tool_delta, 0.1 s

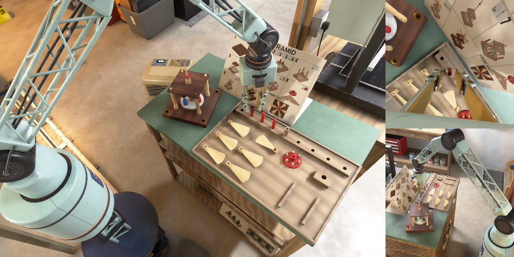R 155 807 673, 0 100 0, 100 0 6, 38. Base. Camera 903, -11 81 58, 99 13 0

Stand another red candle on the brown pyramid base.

R500500521500500500500 B500500500
